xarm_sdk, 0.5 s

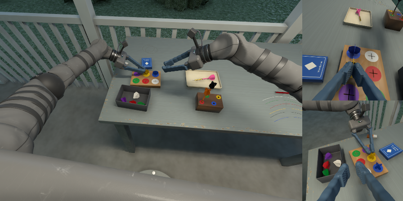R 573 14 191, 14 80 -59, 99 -15 3, 14. L 677 151 54, 9 -84 -54, -99 -10 0, 0. Camera 91 11 615, 56 9 -83, 15 -99 0
right.set_servo_cartesian([572.6, 13.8, 191.3, 176.8, -54.0, 83.7])
right.set_gripper_position(96)
left.set_servo_cartesian([676.9, 151.1, 53.8, -179.7, -57.5, -84.3])
left.set_gripper_position(0)

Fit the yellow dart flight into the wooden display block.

right.set_servo_cartesian([572.7, 13.8, 191.0, 176.8, -54.1, 83.7])
left.set_servo_cartesian([676.9, 150.9, 46.7, -179.7, -57.5, -84.2])
